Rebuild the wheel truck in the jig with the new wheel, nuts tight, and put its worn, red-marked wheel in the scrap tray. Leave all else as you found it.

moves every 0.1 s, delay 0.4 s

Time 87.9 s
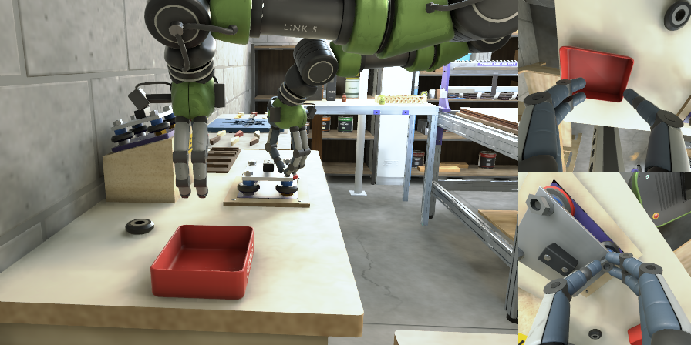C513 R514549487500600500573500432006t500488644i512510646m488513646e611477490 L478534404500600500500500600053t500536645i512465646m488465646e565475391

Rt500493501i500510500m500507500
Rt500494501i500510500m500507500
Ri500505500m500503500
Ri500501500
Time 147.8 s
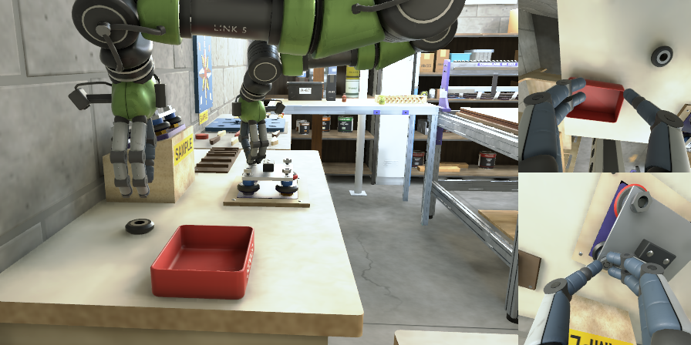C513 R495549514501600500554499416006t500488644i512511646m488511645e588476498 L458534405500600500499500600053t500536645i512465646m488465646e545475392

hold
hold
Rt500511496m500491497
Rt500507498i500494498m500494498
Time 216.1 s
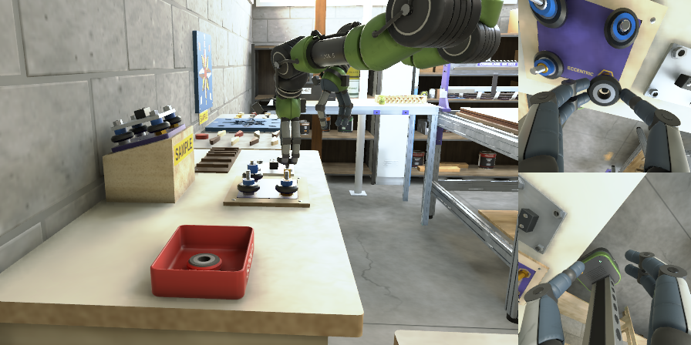C513 R551535567500600500575500567058t500462645i512537646m488537647e615482509 L516548512500600496489504599041t500530644i512472646m488472647e564476425

L500505499
L501505499
L501505498
hold
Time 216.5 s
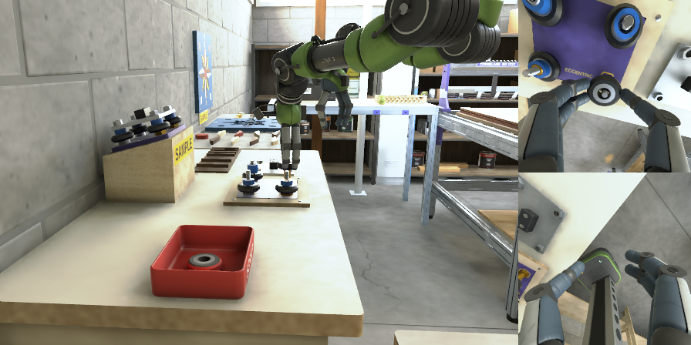C513 R552535567500600500575500567058t500462645i512537646m488537647e615482509 L516551512500600495489505599041t500530644i512472646m488472647e564476426

hold
hold
hold
L501502498t500484496i500514496m500514496
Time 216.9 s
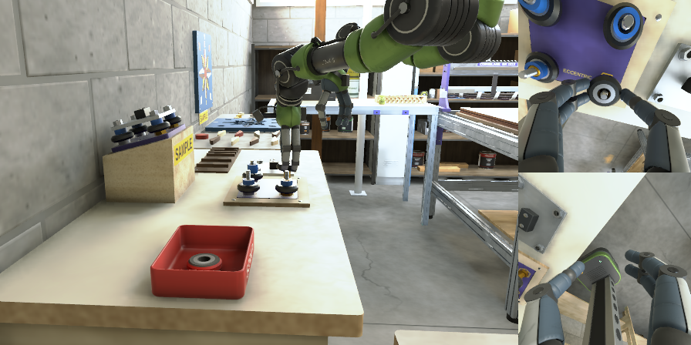C513 R552535567500600500575500567058t500462645i512537646m488537647e615482509 L516552512499600495489504599041t500530644i512472646m488472646e563475426

L501501498t500494499i500505499m500505499
Lt500501500i500499500m500499500
L501500498t500502500i500498500m500498500
L501496498498500499500t500503500i500498500m500498500
L501491498497500499500
L500486498496500499500t500501500m500499500
L500485498496500499500i500499500m500498500
Li500498500m500498500
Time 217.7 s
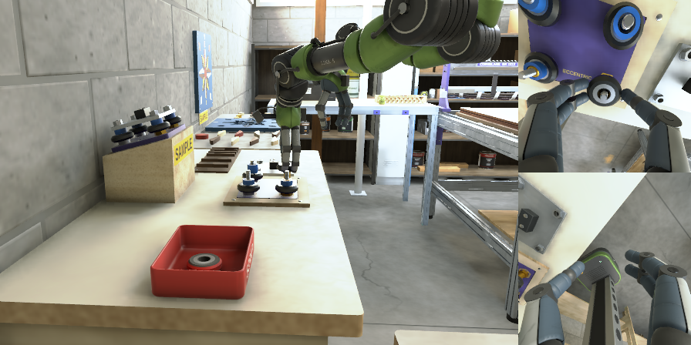C513 R551535567500600500575500567058t500462645i512537646m488537647e615482509 L516553512500600495489505599045t500532645i512470646m488470647e563475426

L501494499498500500500t500500501m500498500
L500498499499500500500
hold
hold
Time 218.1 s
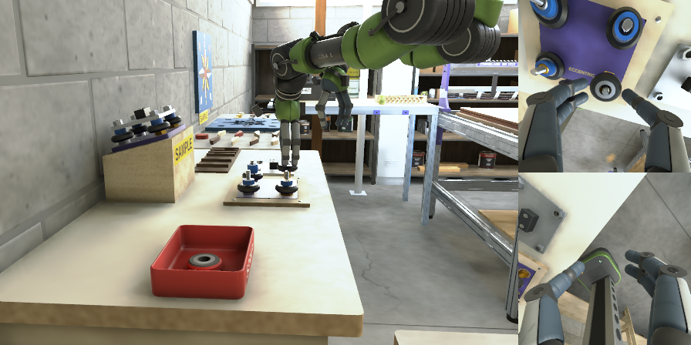C513 R552535567500600500575500567058t500462645i512537646m488537647e615482509 L516549512501600491489509599048t500534645i512469646m488469647e563475427

hold
Lt500492500i500508500m500508500
Lt500488500i500511500m500512500
Lt500488500i500512500m500512500
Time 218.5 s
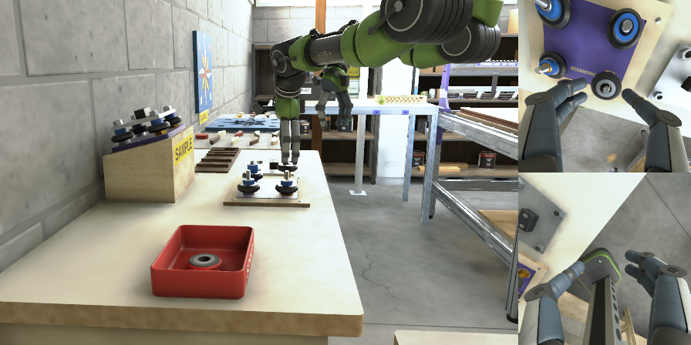C513 R551535567500600500575500567058t500462645i512537646m488537647e615482509 L516548512501599489489511599049t500534645i512467646m488467647e562474428

Lt500499500i500501500m500501500
Lt500490497i500507498m500507498
Lt500497500i500503500m500503500
Lm500504500
Li500500501m500499501
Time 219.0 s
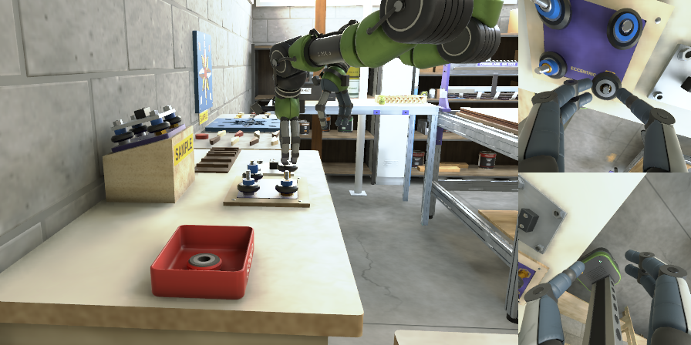C513 R552535567500600500575500567058t500462645i512537646m488537647e615482509 L516548512501599489489511599030t500524646i512476646m488477647e562474428

Lt500487495i500509497m500510497
Lt500499500i500502500m500501500
Lt500493498i500505499m500506499
Lt500507503i500497502m500497502
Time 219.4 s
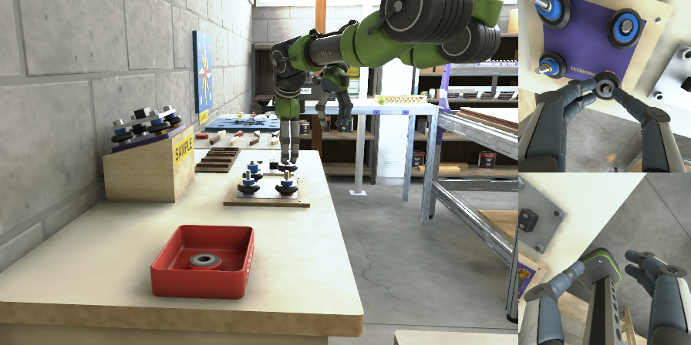C513 R551535567500600500575500567058t500462645i512537646m488537647e615482509 L516548512501599489489511599021t500519645i512480646m488481646e562474428

hold
hold
Lt500502500m500498500
Lt500501500
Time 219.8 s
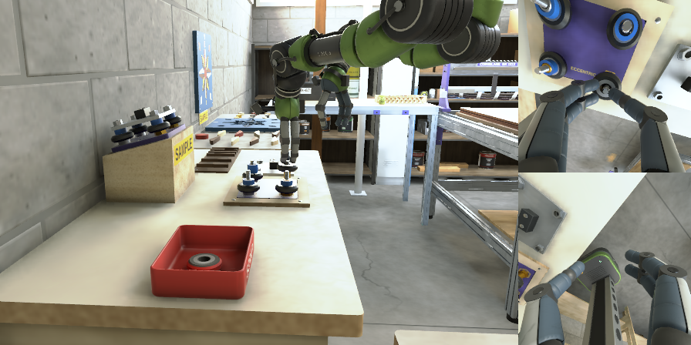C513 R552535567500600500575500567058t500462645i512537646m488537647e615482509 L516548512501599489489511599011t500513644i512484645m488485646e562474428

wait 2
L501501499
L501503499
L501506498
L501508498
L501510498
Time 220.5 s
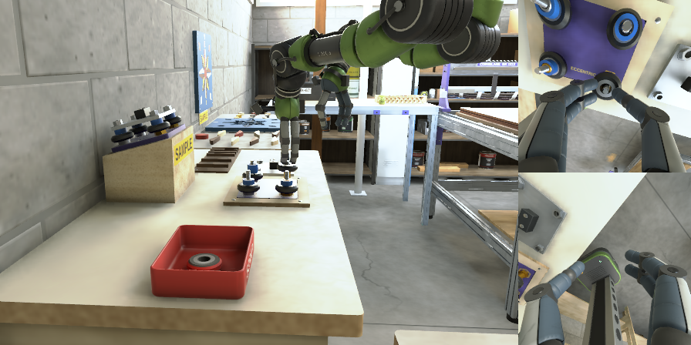C513 R552535567500600500575500567058t500462645i512537646m488537647e615482509 L516548512501599489489511599020t500519646i512482647m488482647e562474428

L501512497
L501515497
L501517497
L501519496t500502501i500501500
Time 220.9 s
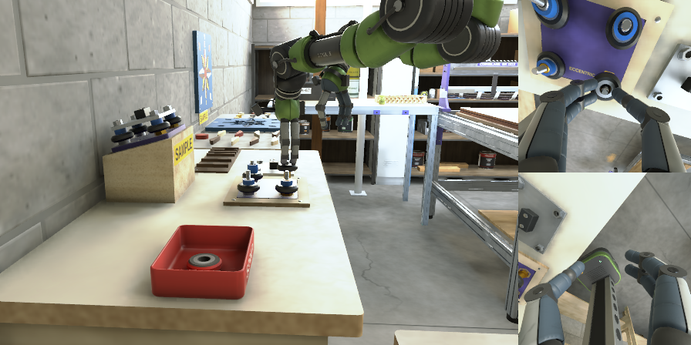C513 R552535567500600500575500567058t500462645i512537646m488537647e615482509 L516549512501599490489510599019t500519645i512482647m488482646e562474428

L501520496t500503501i500502500
L502521495t500499500
L501521495t500497499i500505499m500504499
L502521495
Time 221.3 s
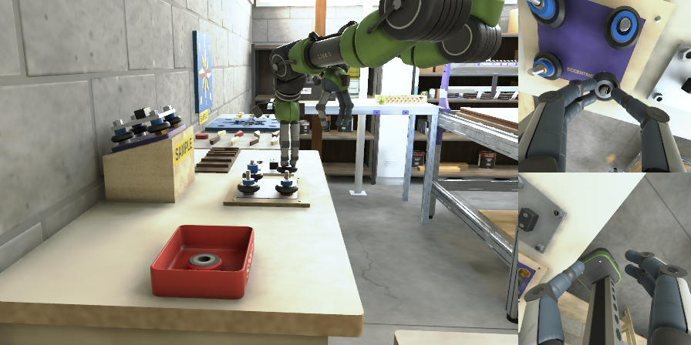C513 R552535567500600500575500567058t500462645i512537646m488537647e615482509 L516550513501600490489510599019t500517645i512481646m488481646e562474430

L502521494t500497499
L503519494t500498500i500503500m500503500
hold
Lt500500502i500504500m500503500
